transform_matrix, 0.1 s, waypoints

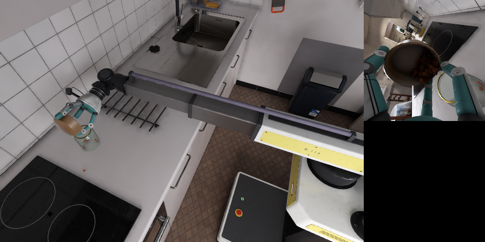R 966 278 1053, -1 98 -20, 1 -20 -98, 78, tips 0 -82 142, 18 23 149, -17 23 149. Camera 403 500 1641, 27 -56 -78, -91 -42 -1
matrix: 1.000 0.012 -0.006 0.966 0.008 -0.197 0.980 0.278 0.010 -0.980 -0.197 1.053; gripper: 0.078; thumb: 0.000 -0.082 0.142; index: 0.018 0.023 0.149; middle: -0.017 0.023 0.149

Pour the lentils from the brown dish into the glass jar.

matrix: 1.000 0.009 -0.006 0.966 0.008 -0.160 0.987 0.278 0.008 -0.987 -0.160 1.061; gripper: 0.062; thumb: 0.000 -0.072 0.145; index: 0.015 0.012 0.147; middle: -0.014 0.014 0.147
